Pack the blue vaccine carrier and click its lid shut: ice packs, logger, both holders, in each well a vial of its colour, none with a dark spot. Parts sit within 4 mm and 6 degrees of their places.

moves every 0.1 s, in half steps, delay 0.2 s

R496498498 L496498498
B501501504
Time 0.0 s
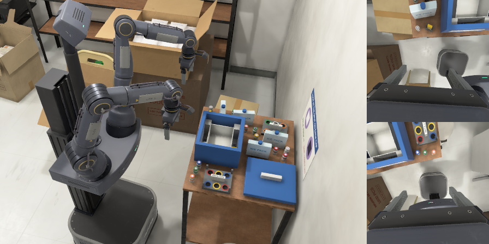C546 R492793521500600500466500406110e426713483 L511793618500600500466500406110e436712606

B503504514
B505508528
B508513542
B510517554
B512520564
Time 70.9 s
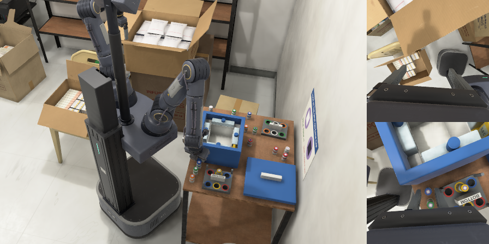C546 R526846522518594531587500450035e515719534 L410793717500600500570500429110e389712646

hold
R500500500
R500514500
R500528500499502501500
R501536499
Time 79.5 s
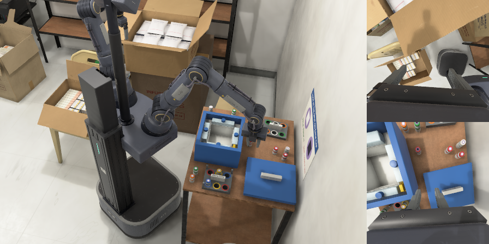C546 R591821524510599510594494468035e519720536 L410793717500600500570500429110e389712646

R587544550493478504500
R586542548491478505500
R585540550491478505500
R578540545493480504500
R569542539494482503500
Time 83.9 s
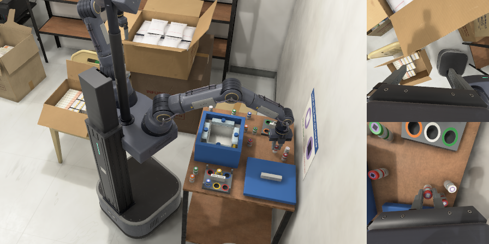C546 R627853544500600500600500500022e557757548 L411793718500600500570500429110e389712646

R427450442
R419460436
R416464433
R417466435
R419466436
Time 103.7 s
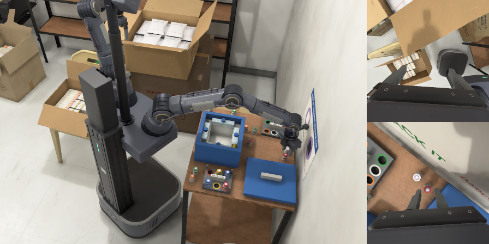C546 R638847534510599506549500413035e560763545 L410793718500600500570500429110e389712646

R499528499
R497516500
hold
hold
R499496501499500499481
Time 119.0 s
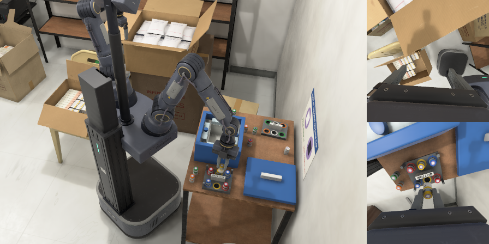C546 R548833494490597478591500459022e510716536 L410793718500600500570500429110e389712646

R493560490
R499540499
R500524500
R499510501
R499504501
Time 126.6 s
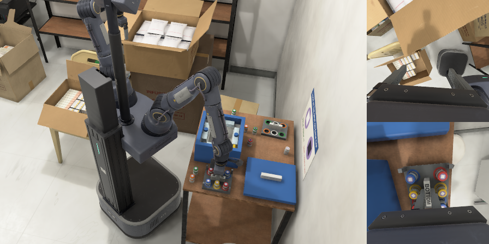C546 R548853499500600501479501402013e526726530 L410793717500600500570500429110e389713646

R501386504500496500500
R501386507500496500500
R503394506500494500500
R505404509500492500500
R509430519500484500500
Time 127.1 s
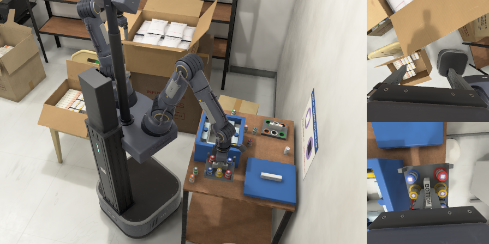C546 R548828500500600500482500402013e506714536 L410793717500600500570500429110e389712646

R516458532500474500500
R520480542500466500500
R520490547500462500500
R518494549501460499500
R517496547501460499500
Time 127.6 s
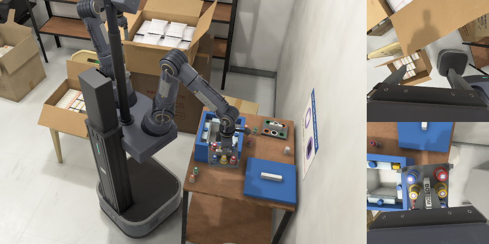C546 R551813506500600500499500400013e493711536 L410793717500600500570500429110e389712646

R514496547501460501500
R511496547500462500500
R510496548500462500500
R508494550500460500500
R505494550500460500500
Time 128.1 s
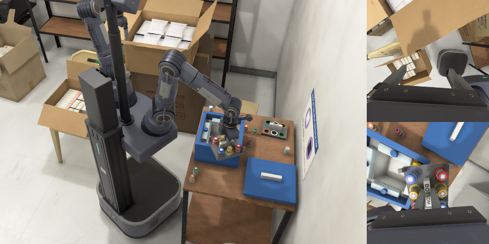C546 R556812518500600500534500406013e492711535 L410793717500600500570500429110e389712646

R505494550501462499500
R501494548501462499500
R500494550500460500500
R498496548500460500500
R497496549500462500500
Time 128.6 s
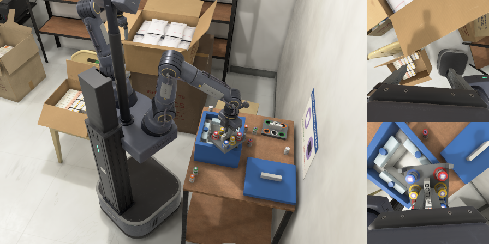C546 R558811531500600500565500424013e490712534 L410793718500600500570500429110e389712646

R494494549501462501500
R493494551501460501500
R491496549500460500500
R488496549500462500500
R487502545500466500500
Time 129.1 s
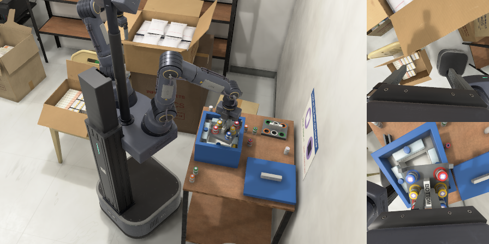C546 R557810544499600500587501451013e490712533 L410793718500600500570500429110e389712646

R487516536501472499500
R492542524501482499500
R495564510500492500500
R499570501
R499560499
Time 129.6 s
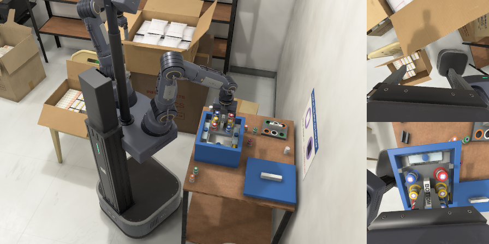C546 R554814555500600500597500477013e493712533 L410793718500600500570500429110e389712646

R499540499
R499524499
R499510499
hold
R499498499
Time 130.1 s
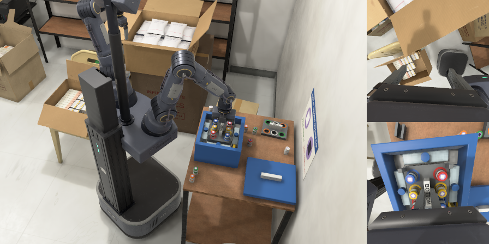C546 R554828555500600500598501478013e503713537 L410793718500600500570500429110e389712646

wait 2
R500500500500498500500
R500504500
R499508499
R497508497
R499508499
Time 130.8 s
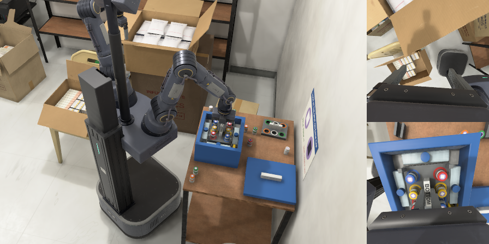C546 R554830556500600500598500479013e504714537 L410793718500600500570500429110e389712646

R499508499
R499508499
R499506499
R499504499
hold
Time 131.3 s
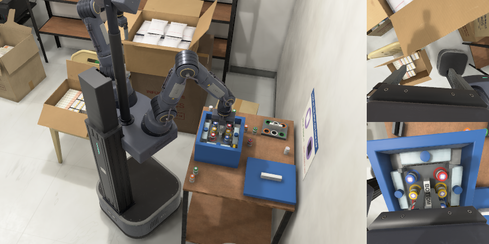C546 R554832555499600500598501479013e506714538 L410793718500600500570500429110e389712646

hold
hold
R499520499
R499542499
R497558500
R500560500
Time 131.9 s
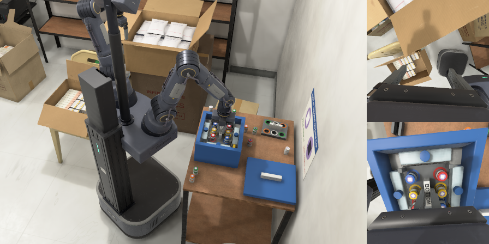C546 R554833555500600500598500479013e508714539 L410793718500600500570500429110e389712646

R499552499
R499542499500502500510
R497522500500502500506
hold
hold
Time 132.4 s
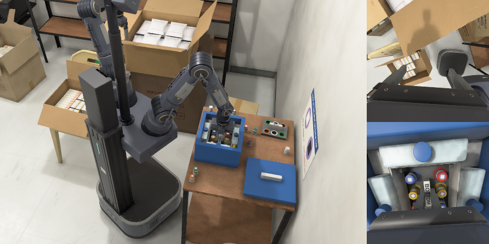C546 R554849555499600500598501479013e522720543 L410793718500600500570500429110e389712646

hold
hold
hold
hold
hold
hold
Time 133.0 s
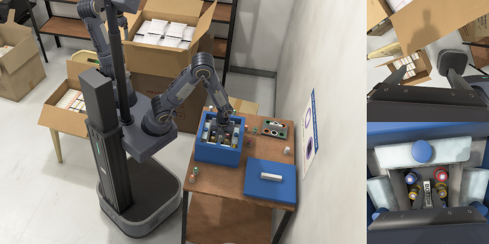C546 R554850555499600500598501478019e523720544 L410793718500600500570500429110e389712646

R499478499
R499452499
R500426500
R500412500500498500540
R506404500501500501540
R514414503503500500540
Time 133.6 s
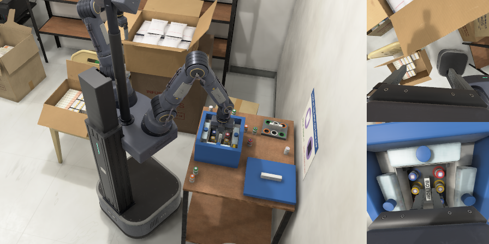C546 R554841555499600500598501478019e515717541 L410793718500600500570500429110e389712646

R535438514503502500540
R559460525503502500540
R582482533503502500540
R598494537504502499540
R603500540504504499500
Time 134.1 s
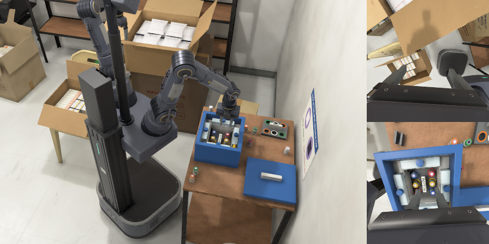C546 R561822558500600502597501478043e504714537 L410793718500600500570500429110e389712646

R603498540503504497500
R602498539503502497500
R603498540506502497500
R603500540506504497500
R602502539504504496500
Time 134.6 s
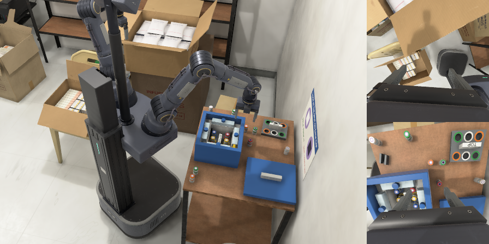C546 R587821569500600505597501476083e524720546 L410793718500600500570500429110e389712646

R599518539504504496500
R596536539
R592546534504502499500
R589548534506502497500
R584550531504504496500
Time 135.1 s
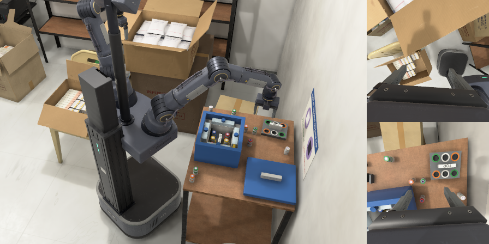C546 R614825579502600508596501473083e543735556 L410793718500600500570500429110e389712645

R571552527
R550550519
R532546511
R515534505
R504522502501500499500
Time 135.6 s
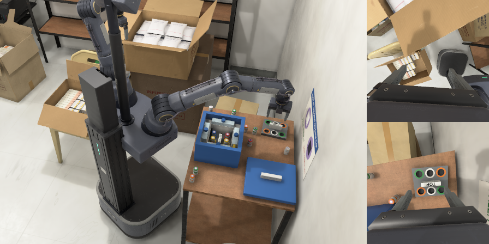C546 R634839587503599511596501471083e558759563 L410793718500600500570500429110e389712645

R499510499
hold
hold
hold
hold
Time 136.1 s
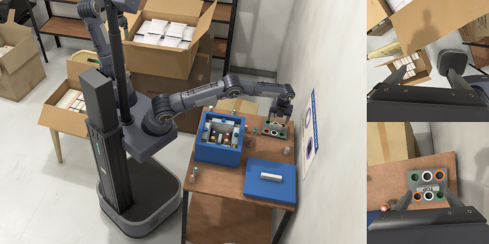C546 R636845587503599512596500471083e560764564 L410793718500600500570500429110e389712645

hold
R497496500
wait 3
R499512499
R499526499500502500500
R497536497
R499536499
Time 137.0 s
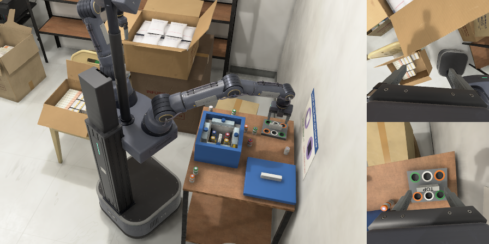C546 R636845587503599512596500471083e560764564 L410793718500600500570500429110e389712645

R499532499
R499526499
R499512499
hold
hold
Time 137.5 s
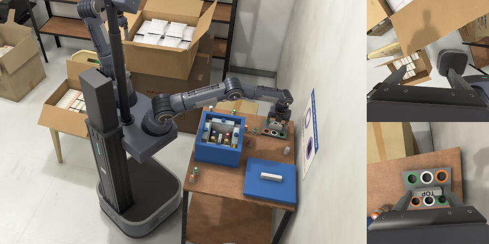C546 R636854587503599511595500470083e562769564 L410793718500600500570500429110e389712645

R497498500501500499477
hold
R499496499
hold
hold
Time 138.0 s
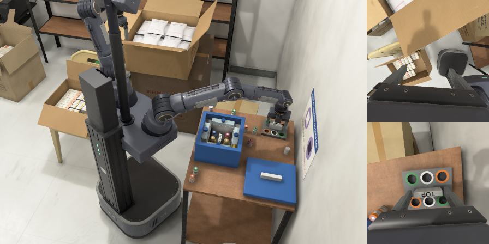C546 R635855587504599512595500470083e562768564 L410793718500600500570500429110e389712645

hold
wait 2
R497474500
R497448500
R497416500
R492402497499504501500
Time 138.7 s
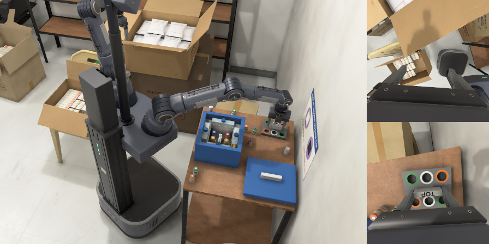C546 R635855587504599512595500470069e561767564 L410793718500600500570500429110e389712645

R473396489500514500500
R450402481500526500500
R434406474500532500500
R429410473500536500500
R426424471500538500500
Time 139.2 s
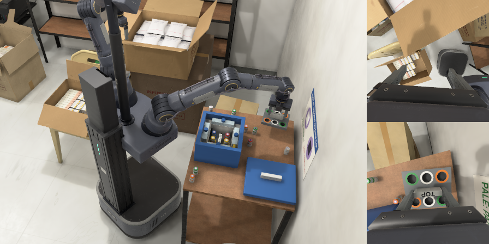C546 R631830585505599511592500461069e554750561 L410793718500600500570500429110e389712645

R426440471499538501500
R422462469500540503500
R422480469501540501500
R422492469500540500500
R425492469500540500500
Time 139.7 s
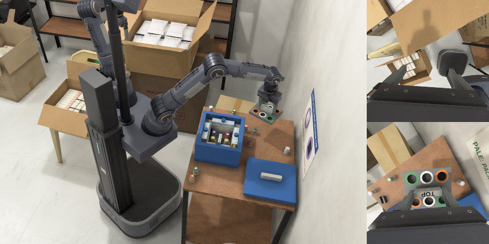C546 R612813578509599509574499432069e535728555 L410793718500600500570500429110e389712645

R422492469500540500500
R422492469500540500500
R423492470501538501500
R423492468501540501500
R423492468500540500500
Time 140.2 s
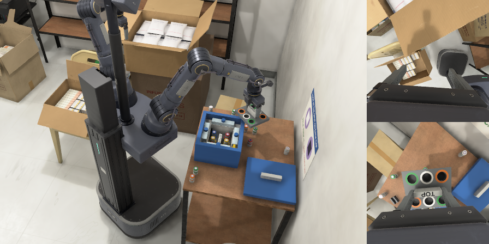C546 R592811571512599505545499411069e518717547 L410793718500600500570500429110e389712646

R420492468499540501500
R422490469499540501500
R422492469501540501500
R422492469501540501500
R426494471500538500500
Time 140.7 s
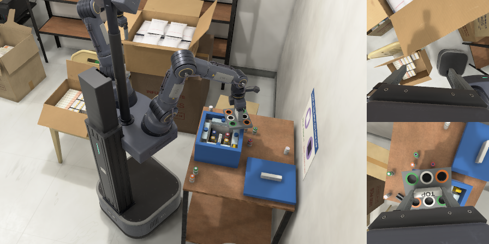C546 R572809563513599501511499401069e501713536 L410793718500600500570500429110e389712646

R439504475500532500500
R453520481500524500500
R475548488500514500500
R489572494
R499576499
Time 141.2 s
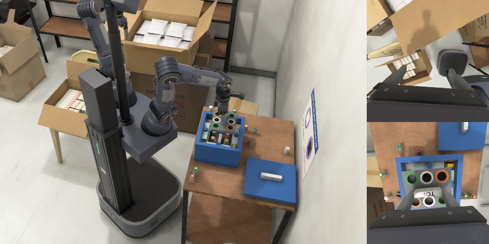C546 R555810556513599497480500402069e487714526 L410793718500600500570500429110e389713646

R499566499
R499542499
R499524499500500500500
R500510497
R499504499
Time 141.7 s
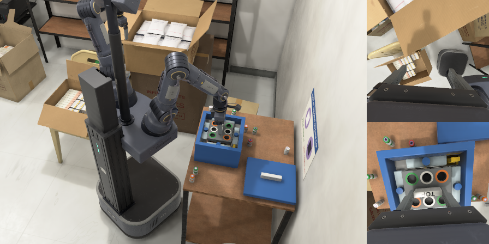C546 R554826556513599497478500402069e497713533 L410793718500600500570500429110e389712646

R500500500
R500500500
hold
hold
R499498499
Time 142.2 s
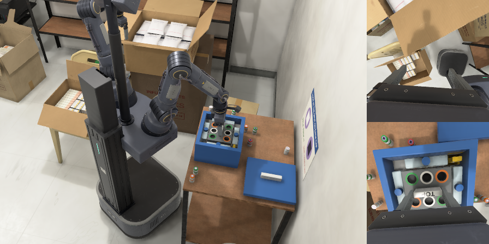C546 R554829556513599497478500402069e499713534 L410793718500600500570500429110e389712646

hold
R499500499
R500504497
R500508494501500501500
R500510497
R499510499
R499512499
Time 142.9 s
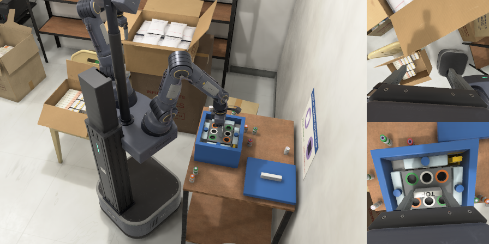C546 R554830555512599497478500402069e500713535 L410793718500600500570500429110e389712646

R499510499
R499510499
R499510499
R500510500
R500510500
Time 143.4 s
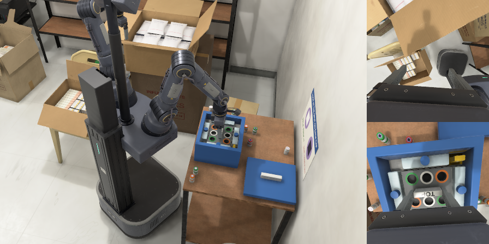C546 R554833555512599497478500402069e502713537 L410793718500600500570500429110e389712646

R499510499
R499510499
R499510499
R500508500500500500510
R499504499500500500507
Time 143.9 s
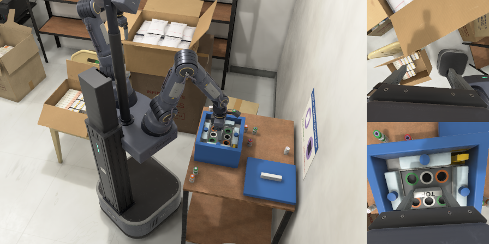C546 R554836555512599497478500402069e506714539 L410793718500600500570500429110e389712646

hold
hold
hold
hold
hold
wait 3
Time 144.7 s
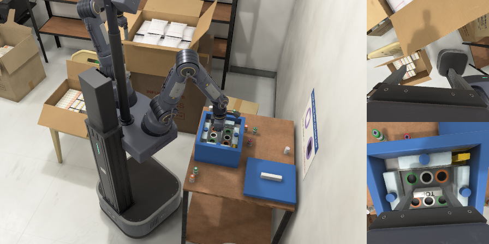C546 R554837555512599497478500402076e507714539 L410793718500600500570500429110e389712646

R501500499
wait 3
R499476499
R499454499
R497436494501498499500
R494434481500494500460
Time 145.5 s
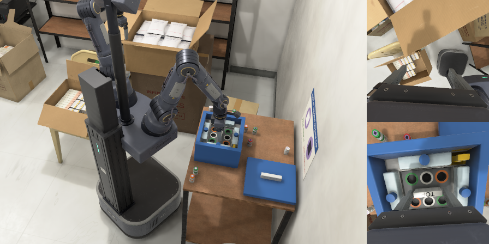C546 R554837555512599497478500402076e506714539 L410793718500600500570500429110e389713646

R486444456500484503460
R478464430501472504460
R466484414500466506464
R458496411500464506500
R449502413498462507500
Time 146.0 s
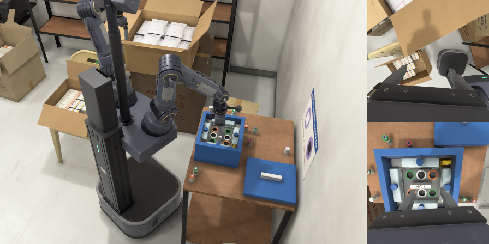C546 R552822547511599499489500401057e488713528 L410793718500600500570500429110e389712646

R445504417498462507500
R438504421498460507500
R433502428497462506500
R429504435497464506500e425526472
R427508442497466506500e427528478
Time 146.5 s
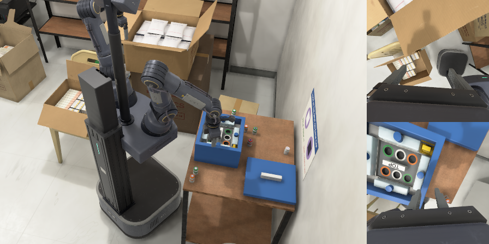C546 R540822527506600502519500402035e473716522 L410793718500600500570500429110e389712646

R439526455497472506500e457518486
R454546469497480503500
R475570485497488503500
R492582494
R499578499
